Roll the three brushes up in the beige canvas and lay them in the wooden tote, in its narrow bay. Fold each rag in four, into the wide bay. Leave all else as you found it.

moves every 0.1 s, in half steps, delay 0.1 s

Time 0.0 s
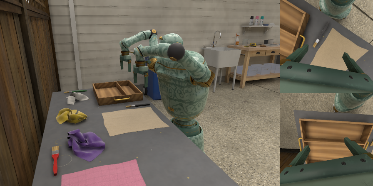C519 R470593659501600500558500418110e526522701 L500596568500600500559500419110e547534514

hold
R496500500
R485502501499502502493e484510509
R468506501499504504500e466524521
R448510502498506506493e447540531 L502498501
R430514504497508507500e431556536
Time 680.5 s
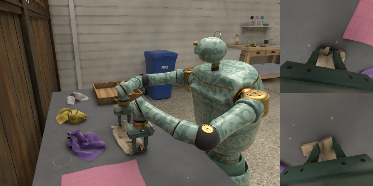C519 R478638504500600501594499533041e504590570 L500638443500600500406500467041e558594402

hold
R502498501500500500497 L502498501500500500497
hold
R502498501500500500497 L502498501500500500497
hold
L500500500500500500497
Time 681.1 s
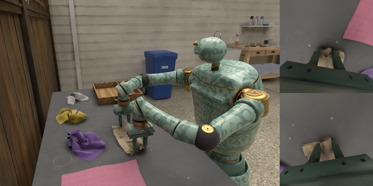C519 R478638504500600501594499533035e504589570 L500638443500600500406500467036e558594402

hold
hold
hold
hold
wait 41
R502498501500500500497 L502498501500500500497
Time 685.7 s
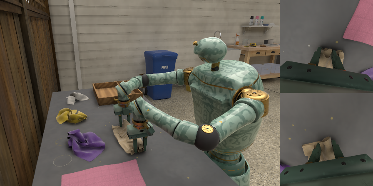C519 R478638504501600501594499533035e504589570 L500639443500600500406500467033e558594402

hold
hold
R502500501500500500497 L502498501500500500497
hold
R502498501499500502497 L502500501500500500497
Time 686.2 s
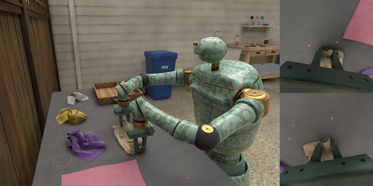C519 R478638504501600501594499533029e504589571 L500638443500600500406500467027e558594402

hold
R502498501500500500500
L501498498
hold
hold
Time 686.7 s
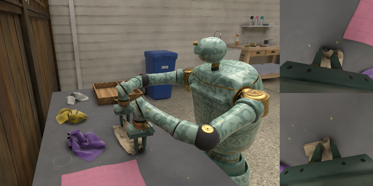C519 R478638504500600501594500533026e504589571 L500638443500600500406500467024e558594402

hold
hold
hold
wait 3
R501500498500500500494 L501498503500500500494
hold
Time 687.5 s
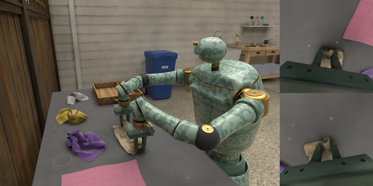C519 R478638504500600501594500533023e504589571 L500638443500600500406500467024e558594401

R503498499500500500494 L499500504500500500494
R503498499 L499500504
R501498498500500500495 L500498504500500500495
L501498503
R503498499500500500497 L502500501499500502497
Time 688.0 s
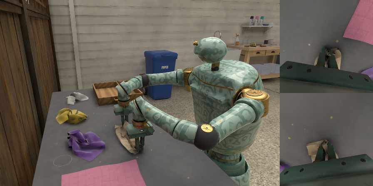C519 R478638503501600501594499533009e504589570 L499638444500600500406500467009e557594402

hold
L500500500500500500500
R500500500
R500500500500500500497 L502498501500500500497
L502500501500500500504
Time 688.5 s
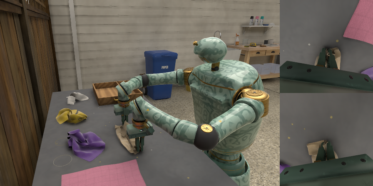C519 R478638503501600501594499533005e504589570 L499638444500600500405500467006e557594402

hold
R502500501500500500504
hold
R502498501 L500498500
R500496500 L500496500
R500492500 L502492501
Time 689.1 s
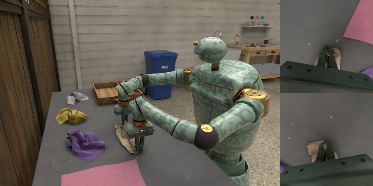C519 R478638503501600501594499533005e504589570 L499638444500600500405500467007e557594402

R502486501 L502486501
R502482501499500502500 L503482499
R500480500 L502480501
R500480500 L500480500
R502478501 L500478500
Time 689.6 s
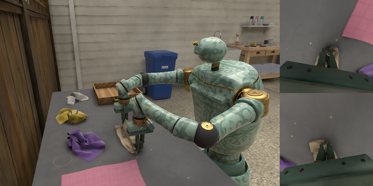C519 R478634503500600500594500533005e504587570 L499635444500600500406500467007e557592402

R502478501 L502478501
R502480501 L502478501
R500482500 L502482501
R500482500 L500484500500498500500
R500486500 L500486500
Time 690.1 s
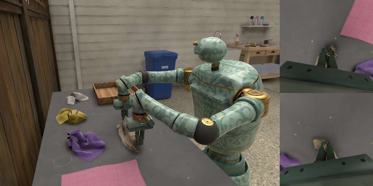C519 R478630503500600500594500533005e504584570 L499630444500600500406500467007e557588402

R502490501 L502490501
hold
hold
hold
hold
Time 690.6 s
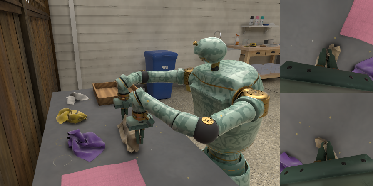C519 R478628503500600500594500533005e504583570 L499628444500600500406500467007e557586402

R502494501 L502494501e500506500
R503490499 L503490499
R503486499 L503486499
R504480500 L503480499
R504474500 L504472500
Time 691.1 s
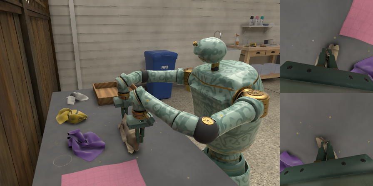C519 R478626503500600500594500533005e504582570 L500626443500600500406500467007e556586402

R506468500497500501500 L506468500
R509464499 L511464500499502502500
R513460499 L513460499
R518460498499500502500 L518460498499500502500
R524462498499500504500 L522462498499500502500
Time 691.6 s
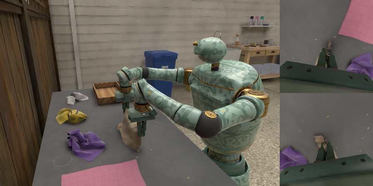C519 R481616503499600499594502533005e504575571 L502617443499600499405499467007e558579400

R529462498499500504500 L529464496499500504500
R534462496499500504500 L534464496498500506500
R536464494499500504500 L536464496500500506500
R536464496498500506500 L536464496499500504500
R536464496498500506500 L536464496499500504500
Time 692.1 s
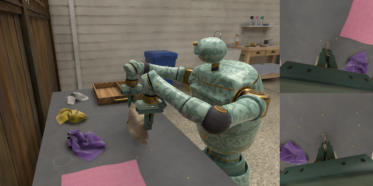C519 R488608502495600498594506533005e505570573 L509608442494600498406494467007e562573395

R537464497498500506500 L536466496498500506500
R537464497499500504500 L537466497498500506500
R536464496499500504500 L536466496499500504500
R533468498498500506500 L533468498499500504500
R531470497 L531470497499500504500
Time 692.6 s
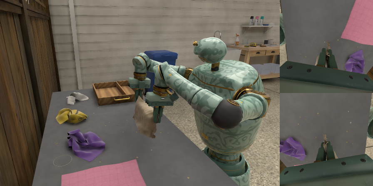C519 R497599501490599496594511533005e506562574 L519600442490599497406489467007e567566390

R527476497499500504500 L527474497499500504500
R520480497 L520480499e512492492
R513486499499500502500 L513488499499500502500
R509490499 L509492499
hold
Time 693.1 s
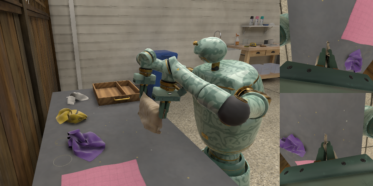C519 R503594501487599495593514533005e508557574 L524595441487599496406486468007e571562388

L502496501
R502498501
hold
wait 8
B500499500
hold
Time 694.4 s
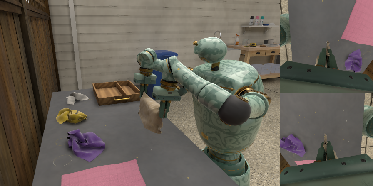C519 R503594501487599495593514533005e508556574 L524594441487599496406486468007e571561388

R501498503499500502500 B500498500
Re498506499 B500498500
B500497500
B500497500
B499497500
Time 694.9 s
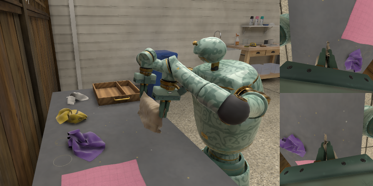C519 R503594502486599495593515533005e507557575 L524594442487599496406486468007e571561389

B499497500
B500496500
B500496500
R500500500 B499495500
B499495500
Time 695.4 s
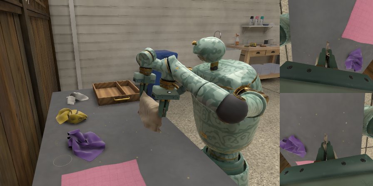C519 R502594504486599495593514533005e507557577 L523594444487599496406486468007e571561391

B500495500
B500495500
B499495500
B499495500
B500494500
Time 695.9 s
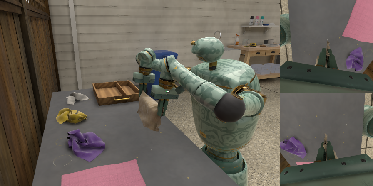C519 R502594506486599495593514533005e506557579 L523594446487599496406486468007e570561393

B500494500
B499494500
B499495500
B499495500
B500495500
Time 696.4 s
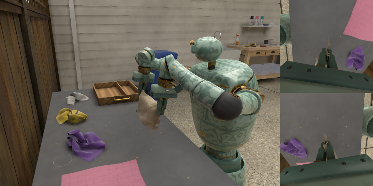C519 R501594509486599495593515533005e506557582 L522594450487599496406486468007e569561396

B500494500
B500494500
B499495500
B499495500
B499495500
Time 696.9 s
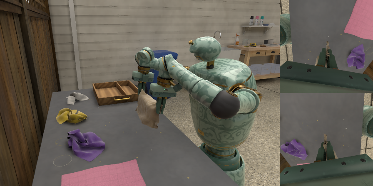C519 R500594512486599495593515533005e505557585 L521594452487599496406486468007e569561399

B500495500
B500496500
B500496500
B499496500
B499496500
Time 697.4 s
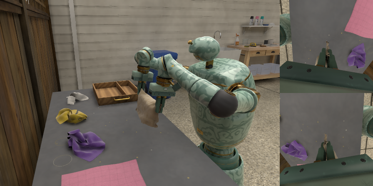C519 R500594514486599495593515533005e504557587 L521594454487599496406486468007e568561401

B500497500
B500498500
B500498500
B500498500
B500498500
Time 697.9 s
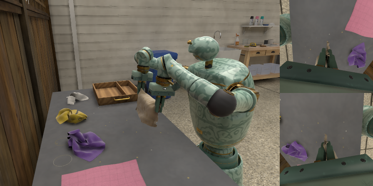C519 R499594515486599495593515533005e504557589 L520594456487599496406486468007e568561402

hold
hold
hold
hold
B500499500
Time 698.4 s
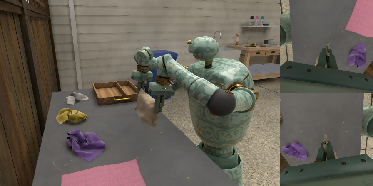C519 R499594516486599495593515533005e504557589 L520594456487599496406486468007e568561403

hold
B500498500
hold
B499498500
B499497500
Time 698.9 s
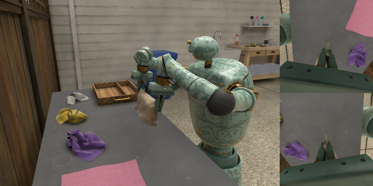C519 R499594517486599495593515533005e504557590 L520594457487599496406486468007e567561404

B500497500
B500497500
B500496500
B499496500
B499496500
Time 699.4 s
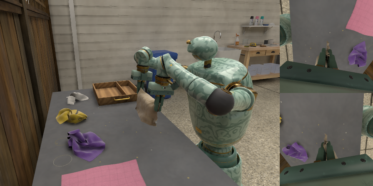C519 R499594518486599495593515533005e503557591 L520594459487599496406486468007e567561405

B500496500
B500495500
B499495500
B499495500
B500495500
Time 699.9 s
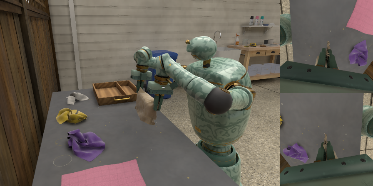C519 R498594520486599495593514533005e503557594 L519594461487599496406486468007e567561407

B500494500
B499494500
B499495500
B499495500
B500494500
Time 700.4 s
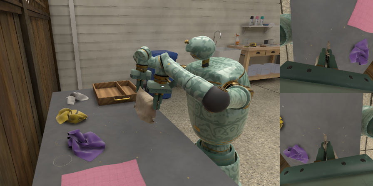C519 R498594523486599495593515533005e502557596 L519594464487599496406486468007e566561410

B500494500
B500494499
B499495500
B499495500
B499495500
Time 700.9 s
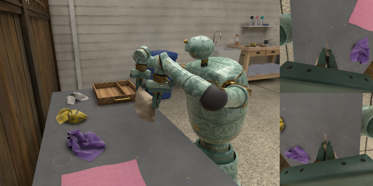C519 R497594526486599495593515533005e501557599 L518594467487599496406486468007e565561413

B500495500
B500495500
B500495500
B499496500
B499496500
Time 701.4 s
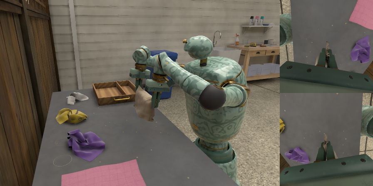C519 R496594529486599495593515533005e501557602 L517594469487599496406486468007e564561416

B500496500
B500497500
B500497500
hold
B499498500
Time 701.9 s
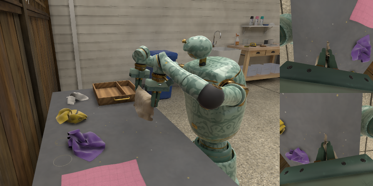C519 R496594531486599495593515533005e500557604 L517594471487599496406486468007e564561418

hold
B500498500
hold
hold
hold
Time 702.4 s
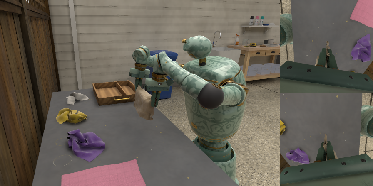C519 R495594531486599495593515533005e500557605 L516594472487599496406486468007e564561418

hold
B500499500
hold
B500498500
hold
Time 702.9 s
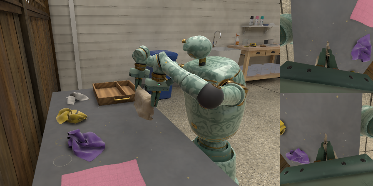C519 R495594532486599495593515533005e500557605 L516594472487599496406486468007e564561419

B499498500
B499497500
B500496500
B500496500
B500496500
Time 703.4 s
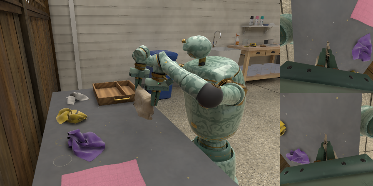C519 R495594533486599495593515533005e500557606 L516594474487599496406486468007e563561420

B499496500
B499496500
B500496500
B500495500
B499495500
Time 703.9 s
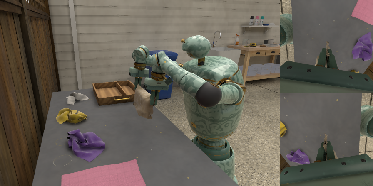C519 R495594535486599495593515533005e499557608 L516594476487599496406486468007e563561422

B499495500
B500494500
B500494500
B499495500
B499495500
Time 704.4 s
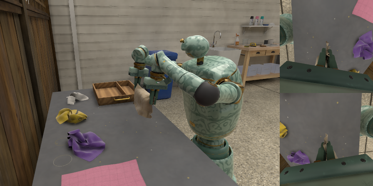C519 R494594538486599495593515533005e499557611 L515594478487599496406486468007e562561425

B499494500
B500494500
B500494500
B500495500
B499495500
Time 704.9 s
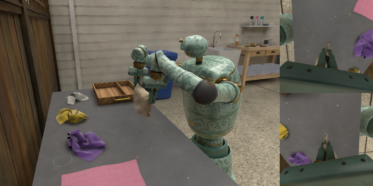C519 R493594541486599495593515533005e498557614 L514594481487599496406486468007e561561428

B499495500
B499495500
B500495500
B500495500
B500496500
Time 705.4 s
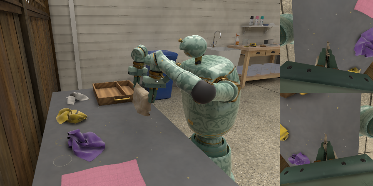C519 R493594543486599495593515533005e497557616 L514594484487599496406486468007e561561430

B499496500
B499496500
B500497500
B500497500
hold
